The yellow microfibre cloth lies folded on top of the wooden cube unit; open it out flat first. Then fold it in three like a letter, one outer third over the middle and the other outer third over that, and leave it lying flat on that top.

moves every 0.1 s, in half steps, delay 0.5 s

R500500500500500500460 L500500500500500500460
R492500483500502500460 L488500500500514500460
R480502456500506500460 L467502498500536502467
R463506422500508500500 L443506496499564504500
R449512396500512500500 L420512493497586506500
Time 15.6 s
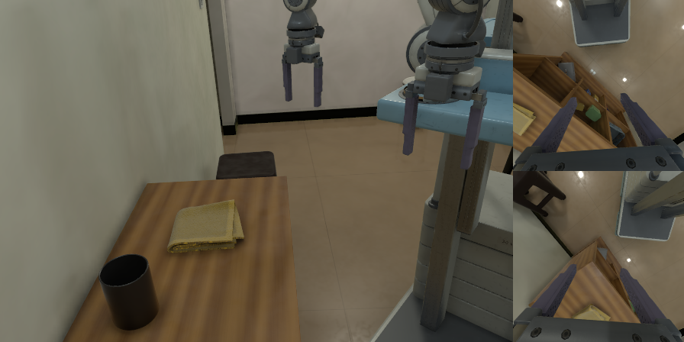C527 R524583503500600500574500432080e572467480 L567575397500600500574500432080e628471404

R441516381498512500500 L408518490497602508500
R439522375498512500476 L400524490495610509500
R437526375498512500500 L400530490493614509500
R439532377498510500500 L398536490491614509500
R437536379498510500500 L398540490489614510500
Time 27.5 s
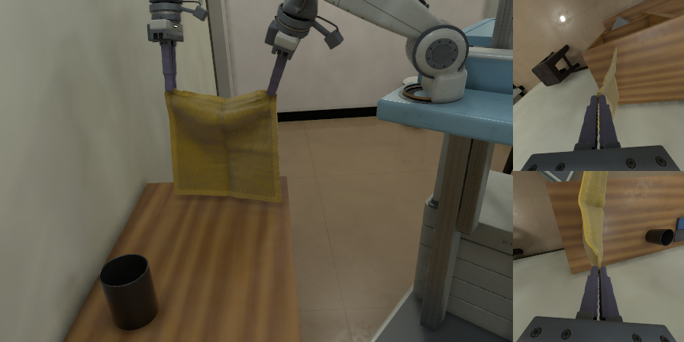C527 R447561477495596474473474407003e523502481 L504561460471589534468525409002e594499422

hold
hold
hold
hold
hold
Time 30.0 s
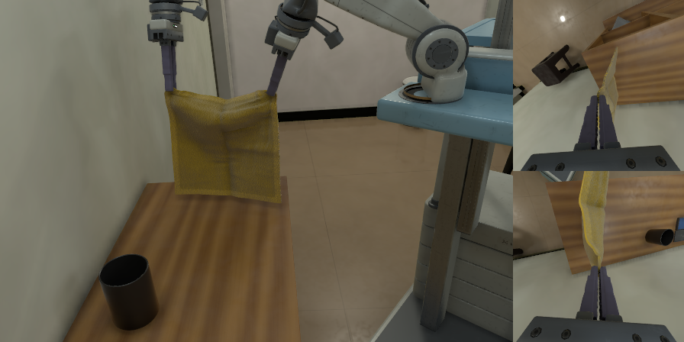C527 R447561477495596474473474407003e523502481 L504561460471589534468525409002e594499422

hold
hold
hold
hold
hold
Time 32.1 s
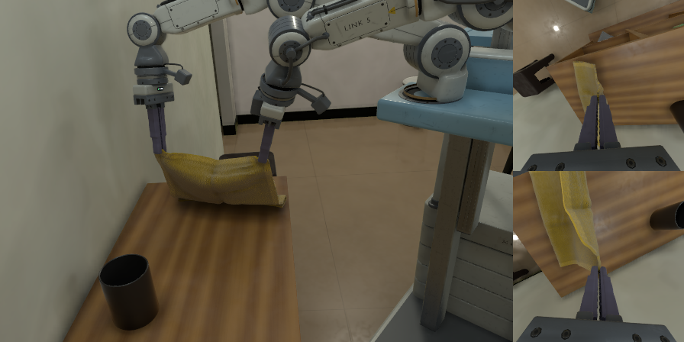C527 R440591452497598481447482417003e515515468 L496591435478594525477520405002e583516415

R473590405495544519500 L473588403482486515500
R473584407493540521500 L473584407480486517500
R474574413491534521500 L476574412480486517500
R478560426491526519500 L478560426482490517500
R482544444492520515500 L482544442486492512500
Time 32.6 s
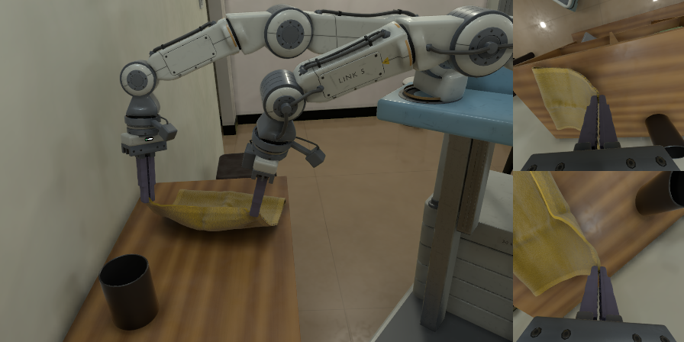C527 R434609432489598484427481435003e512530457 L491609415474595515484511402002e579531407

R489526465495512511500 L489528465491496507500
hold
R499504494498502502500
hold
hold
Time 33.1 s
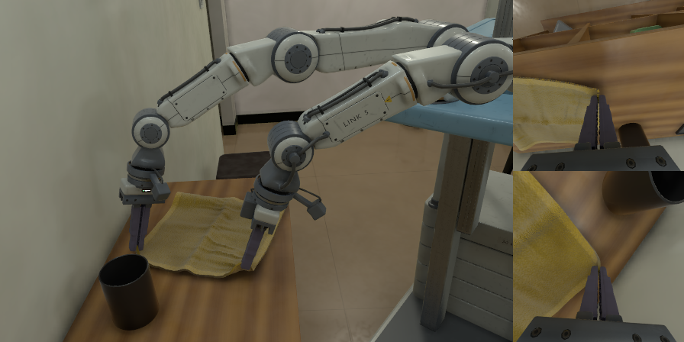C527 R429625415472595484417468456003e513539446 L486625397463593500492497400002e578540402

hold
R498492500500500500533 L501492496500500500533
R494484499 L501484494
R492466503500500502500 L501466496
R494452515 L505452509
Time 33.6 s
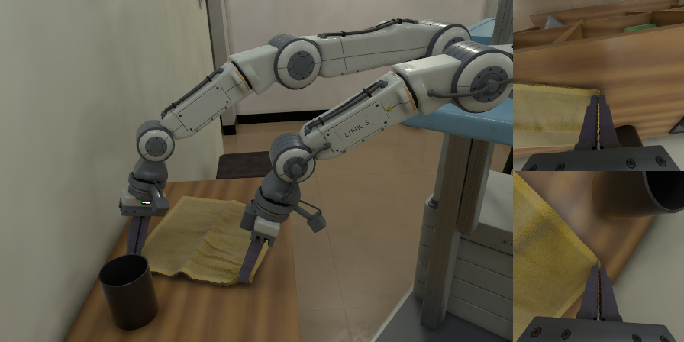C527 R428628411468593484416464460003e514542444 L485628394461592497494494400002e578543401

R502442546499500504500 L516444540
R513444581499496506500 L526446573
R525462612505488503500 L535464606500502498500
R534482631510478499500 L541480626501502494500
R541498636517464494500 L543496635501504490500
R543506639521452489500 L541504640502504488500
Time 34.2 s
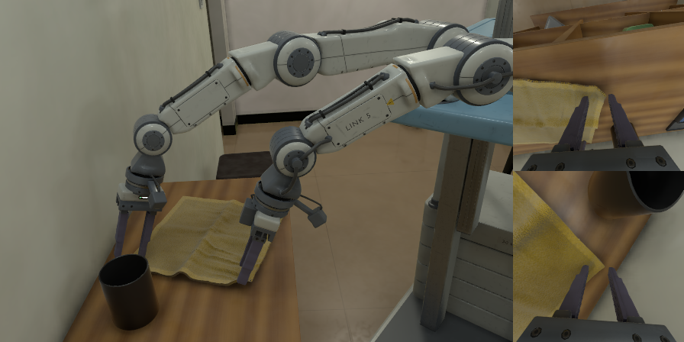C527 R427624412467593484416463460036e514539444 L485624394461592497494494400035e578539401

R545508637524442487500 L542506642502506488500
R547512635526436482500 L540510642504506485500
R548514633525430478500 L539512640504508483500
R550516626525428474500 L537514636506508483500
R546516613521432475500 L533514621504506485500
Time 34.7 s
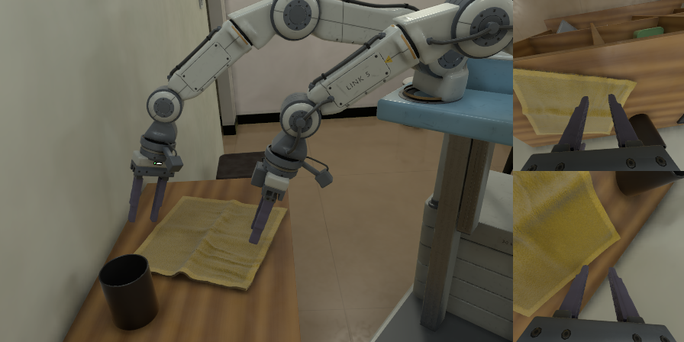C527 R432617433468593484421464450036e515520455 L491617414463593498493495400035e580525412

R539514592517444477500 L528512601504506487500
R524508559510462485500 L517508564
R512506531 L509504533
hold
hold
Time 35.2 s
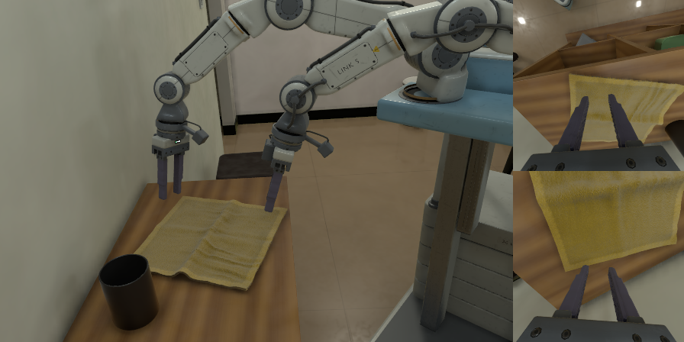C527 R441619460486598490449484415036e514519468 L499618442473596501488498401035e582527426

hold
hold
hold
hold
R500498498
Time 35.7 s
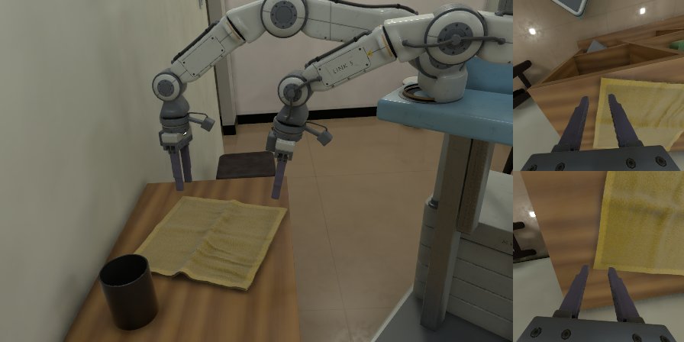C527 R446621473498600495472495404036e513523473 L503620456479598504485500401035e582533433

L500498498
hold
hold
L500500500
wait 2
R501518494500506500500 L500518486499508496500
R503536490500510500500 L498536472499514492500
R504552487 L498552468499514492500
R503552492500506500500 L499554480
R501542496 L501542492500504498500
R500532498 L499532496
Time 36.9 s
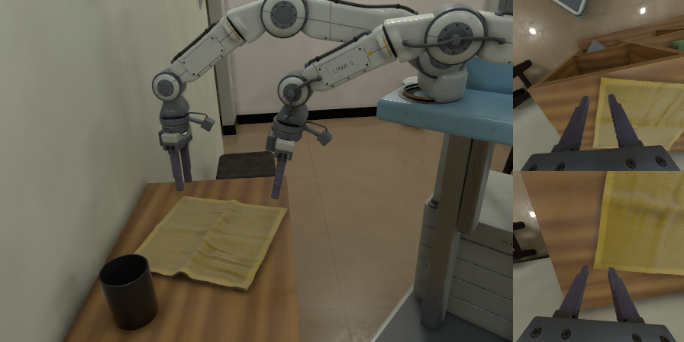C527 R446621473498600495472495404036e513523473 L503620456479598504485500401035e582533432

L500518498
hold
hold
R499506496500500500493 L499506496500500500493
R499506492 L499506492
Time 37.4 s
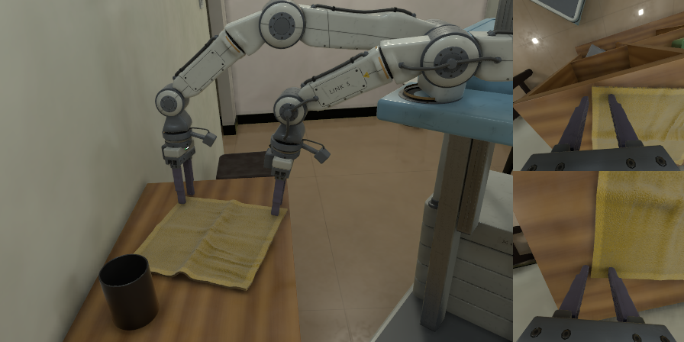C527 R447630471498600495467495406036e511528472 L503629451483598505478501402035e580542430

R499506492502500498493 L499506490500500500493
R498506488 L498506488
R499506490502500498493 L498506488500500498493
R498506488 L498506488
R499506490500500500495 L501506490500500498495
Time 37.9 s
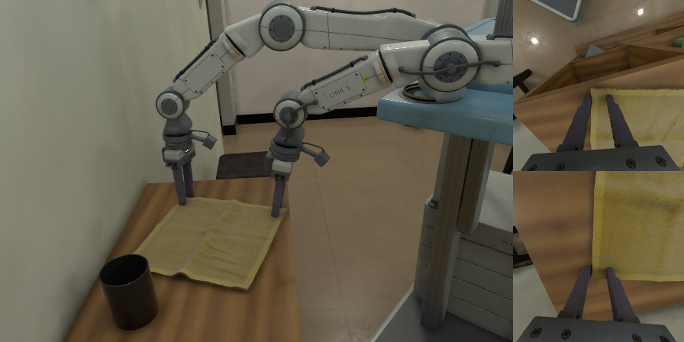C527 R446631470498600495467494406028e511530472 L502630451483598504478500402028e580544430

R499506490 L501506490
R499506494500500500497 L501506494500500500497
hold
R502506498500500498497 L501506496500500500497
hold
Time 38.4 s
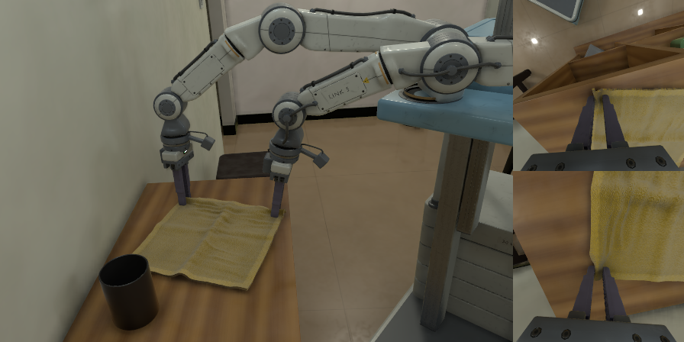C527 R446631469498600495467495406010e511531471 L502630449483598504478500402009e580544429

hold
L502506498500500498504
hold
R502506498500500500504
hold
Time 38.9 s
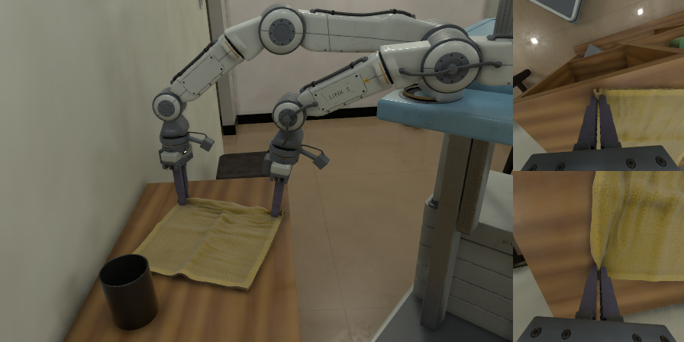C527 R445631468498600495467495406004e511531471 L502630448482598504478500402004e580544428

hold
hold
R501490496 L501490494
R499472490 L498472488500502500500
R492450473 L492450473500506500500
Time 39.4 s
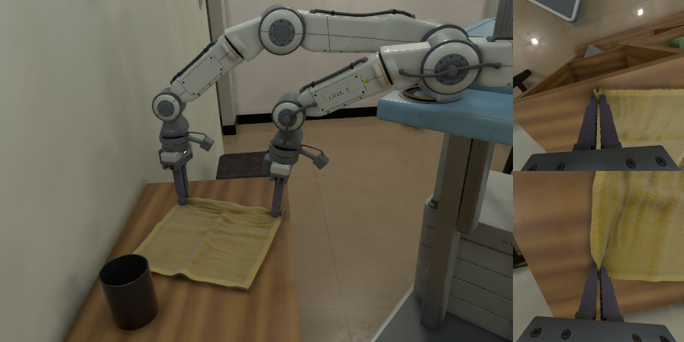C527 R445631468498600495467495406005e511531471 L502630448483598504478501403004e580544428

R486434456502500500500 L484436458500510500500
R479438434504498499500 L477440438498514502500
R475452421 L473454423499518504500
R470474411504500501500 L470474413499520508500
R469496407503500504500 L467494410499520510500
R471520409501500510500 L468520414500520512500
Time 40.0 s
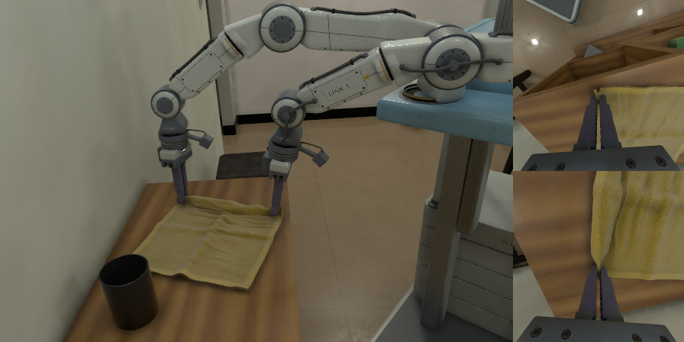C527 R445627466498600495467495406005e511529470 L501627446483598505477501403004e580541427

R475538421500500514500 L471538423499518510500
R480548442500500514500 L480548444499512510500
R487548463499500510500 L487546465499508508500
R494534483 L494532485
hold
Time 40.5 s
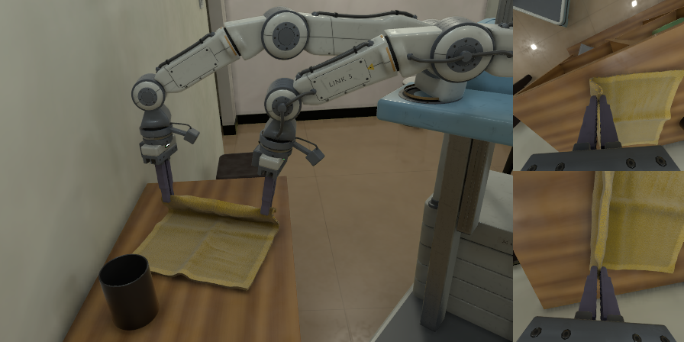C527 R440618451498600498467497406005e511533460 L496618432480598506465499406004e579537418

L500506498
hold
hold
R500500500
hold
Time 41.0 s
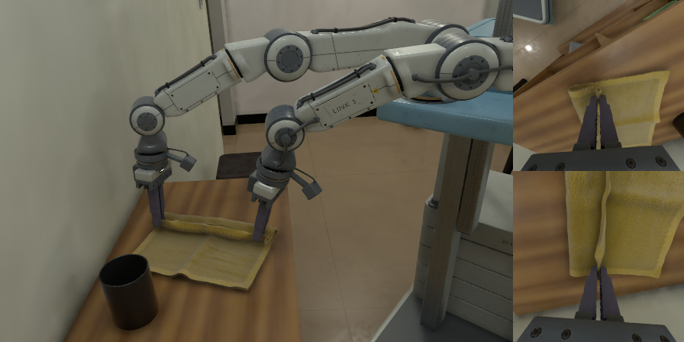C527 R436627439491600498468495406005e511541454 L492626421475596508457496410004e578542412

L500500502
R500500500500500502500
hold
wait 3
R500492498500500500531 L500494498500500500532
R497484494 L499484494
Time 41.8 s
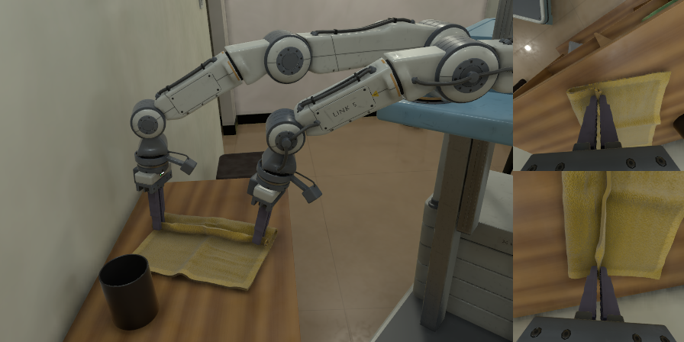C527 R436628439490599498468495406005e511541454 L492627420474596508457496410004e577542412

R496468486 L496468486
R493456475498500502500 L493456475500498502500
R483454448499496510500 L483456448501494508500
R473464419501490520500 L473464419502484514500
R467482393506480531500 L465482392505468520500
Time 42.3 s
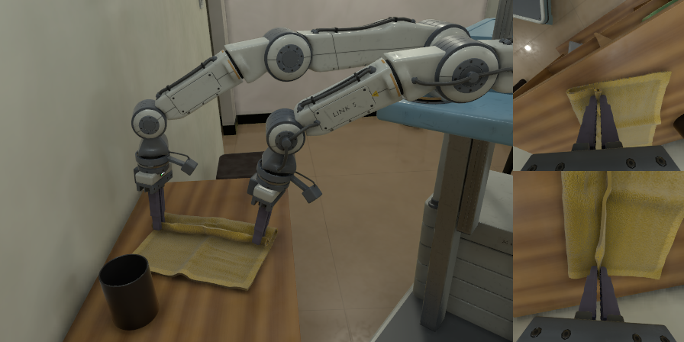C527 R436627439490599498468495406013e511540454 L492627420474596508457496410019e577542412

R464496382513470539500 L459496380507452521500
R466504388516466540500 L463506388511446521500
R471508405517468536500 L469510403510450517500
R481508438511478525500 L479508438508466511500
L490504469
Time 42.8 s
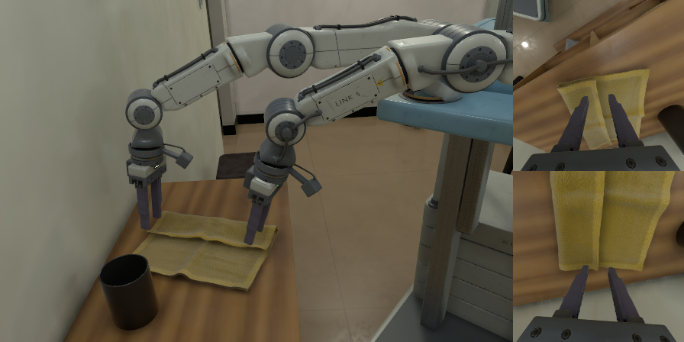C527 R434620432485599498470493405036e512538450 L489620413471595507460495408036e578537408

R497502490
L500500498500498502500
hold
hold
hold
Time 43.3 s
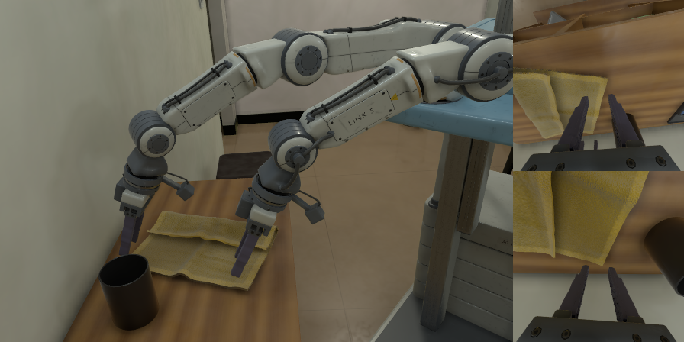C527 R428620412463593501489497401036e516539438 L483620394458591502490498401036e578538399

hold
R500500500
R500502502 L500502502
R501520506500498502500 L501520506
R500538512501498504500 L501538508
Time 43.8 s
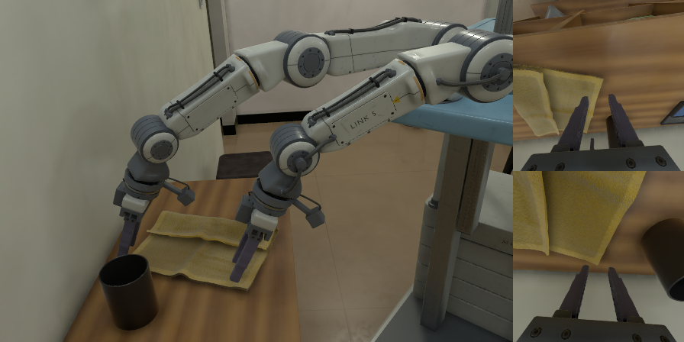C527 R427620409460591501493498400036e516539437 L482620391456590501495499400036e578538398

R499548510 L501548508
R499546508 L501546506
R500534502 L500536502
R500526502 L500526500
R500514500 L500516500
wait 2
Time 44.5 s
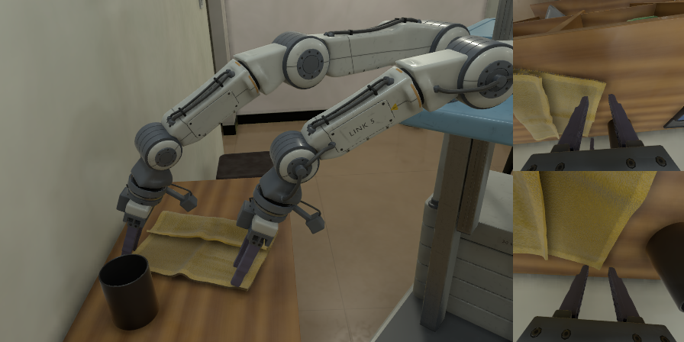C527 R427625411458591501494499400036e516540437 L482625392456590501495499400036e578541399

hold
R501506504500500500493 L501506504500500498493
R501506508 L501506508
R501506510500500500493 L501506510500500498493
R502506514 L502506512
